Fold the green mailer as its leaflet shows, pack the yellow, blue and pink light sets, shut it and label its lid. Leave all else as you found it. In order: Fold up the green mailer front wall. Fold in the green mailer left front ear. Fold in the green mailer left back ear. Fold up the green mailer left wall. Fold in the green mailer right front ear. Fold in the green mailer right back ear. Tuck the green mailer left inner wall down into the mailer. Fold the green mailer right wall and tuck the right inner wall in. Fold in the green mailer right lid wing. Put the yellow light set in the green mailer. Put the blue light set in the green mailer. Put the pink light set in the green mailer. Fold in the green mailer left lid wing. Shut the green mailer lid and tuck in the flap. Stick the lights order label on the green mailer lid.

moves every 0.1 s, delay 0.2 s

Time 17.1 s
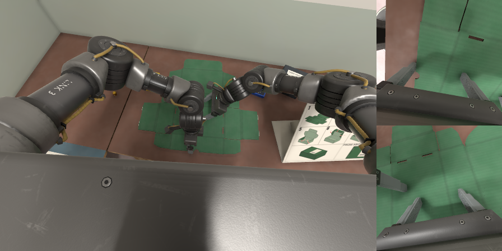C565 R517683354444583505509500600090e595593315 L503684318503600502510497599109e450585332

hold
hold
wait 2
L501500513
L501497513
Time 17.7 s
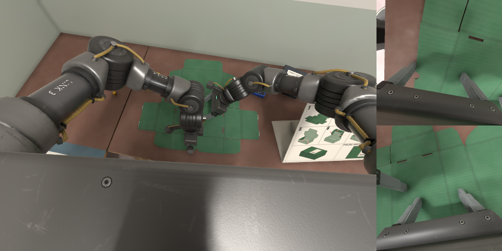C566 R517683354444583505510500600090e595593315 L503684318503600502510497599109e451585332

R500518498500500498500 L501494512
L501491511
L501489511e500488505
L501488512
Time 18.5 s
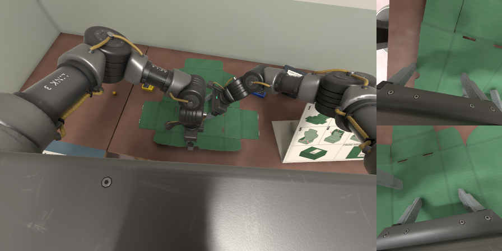C566 R517683354445583506510500599090e595593315 L503678320502600504510496599109e451580334

L503485531
L502489538503500498500
L496496541505500493500
L489505543508499489500
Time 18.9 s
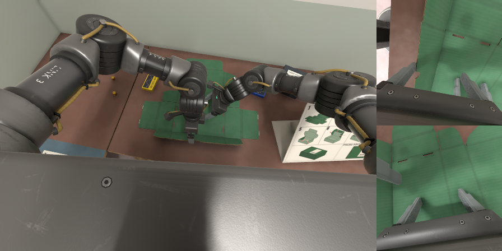C565 R517683355445583506510500599090e595593315 L504670326503600501510499599109e449574336

L481515541509500491500
L475523539509501496487e474507499
L470531533
L468534524
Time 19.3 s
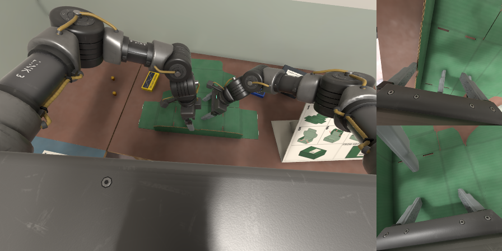C565 R516683355444583506510500599090e594593316 L503666338517599500507498600100e437571339

R500518498 L472530511
hold
R500517497 L500502504
L501501502
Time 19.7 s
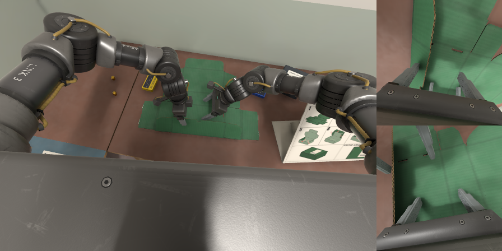C566 R518683354445583506511500599090e597593314 L496674344516599505508494600095e433574337

L499494493
R499517497 L496486480501501500492
L489480467503500501500
L482478459505500501470e489489502
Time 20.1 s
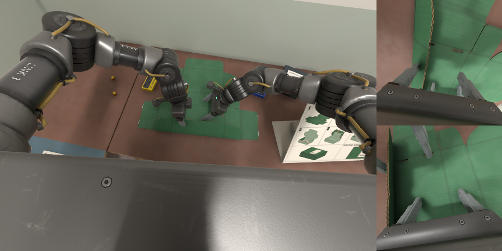C566 R517683353444583506511500599090e595593314 L495672341515599507509492599095e432574337

L476480456508501501500e492490502
L472485458509503501460
L467492462507508501471
L462500467504514502460
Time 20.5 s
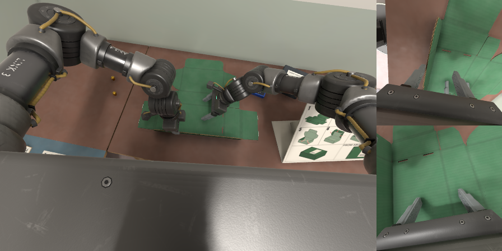C566 R517683354444583506511500599090e595593314 L488664325514598516510483598059e428570338

L459510473501517502500
L461517479500517501476
L471525490500512501500
L483527501
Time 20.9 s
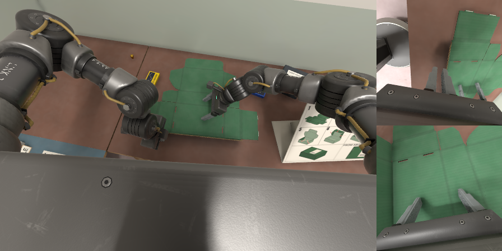C566 R517683354444583506511500599090e595593314 L472664311515597519529478593005e419572336

L494519505500501500500
L499508504
hold
hold
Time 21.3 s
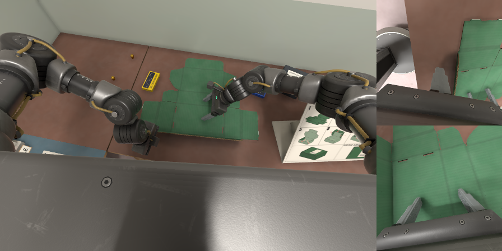C566 R517683353445583506511500599090e596593314 L466673310516597518536477591000e405581330

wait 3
L501502503
hold
L500502503
hold
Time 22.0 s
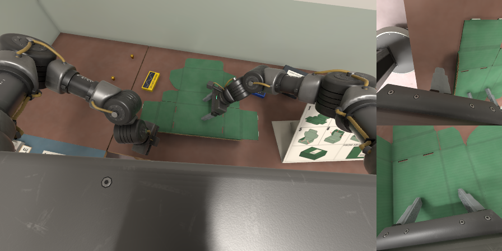C566 R517683354445583506511500599090e595593314 L467673310516597518536477591000e405581329

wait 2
L500512511504500498500e488508492
L500523520509501496500e476518482
L498527524510501495500
L498523526510501496500
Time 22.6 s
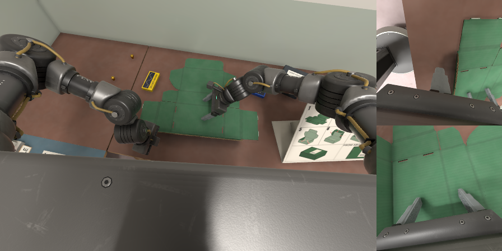C566 R517683354444583506511500599090e595593314 L467674311517597520536475590000e403582329

L501514532
L506506535502499499520
L512500532497496501500
L515500522492494502540
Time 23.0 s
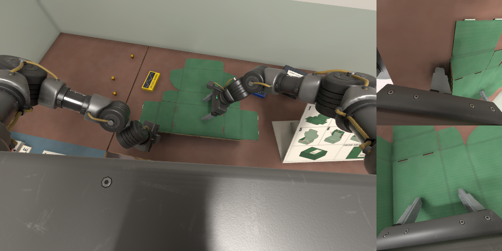C566 R518683354445583506511500599090e596593314 L467683321522593531535463586000e395588322

L517499511488491503540
L518498501486490504540
L524496493483489505540e544495516
L528494489482488505521e545495514
